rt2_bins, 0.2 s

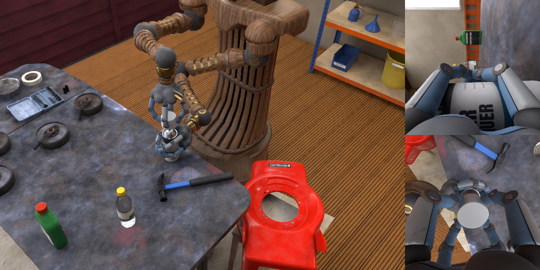R 673 282 960, 10 9 -99, 66 -75 0, 55, tips 0 -38 178, 38 0 178, -1 36 178, -38 0 178. L 742 288 817, 100 8 -4, 2 -70 -71, 2, tips 0 9 170, 9 0 170, 0 -12 170, -10 0 169. Camera 1372 1265 2064, -48 -52 -71, -74 67 0

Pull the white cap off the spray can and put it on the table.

0 128 128 140 128 128 128 203 128 128 128 128 128 128 128 128 128 128 128 128 129 128 130 128 128 128 255 128 128 128 128 128 128 128 128 128 128 128 128
